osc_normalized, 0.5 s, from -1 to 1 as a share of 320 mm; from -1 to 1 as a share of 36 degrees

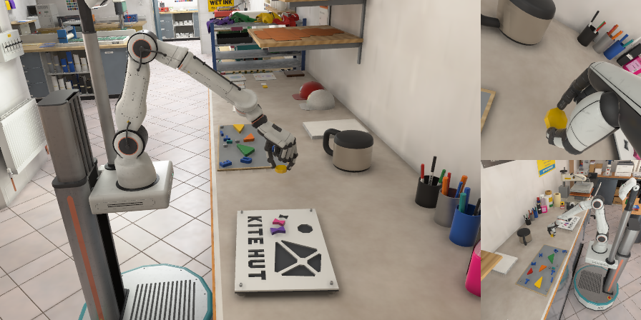R 638 -31 77, 1 1 -100, 92 -39 0, 25, tips 21 34 176, 22 97 178, 9 64 89, -15 61 79, -31 59 72. Base. Camera 378 -1397 764, 6 90 -43, 100 -9 -4

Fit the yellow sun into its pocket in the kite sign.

[0.011, -0.341, -0.001, -0.005, 0.000, 0.138, 0.86, 0.000, 0.000, 0.000, 0.000, 0.000, 0.000, 0.000, 0.000, 0.000, 0.000, 0.000, 0.000, 0.000, 0.000, 0.000, 0.000, 0.000, 0.000]
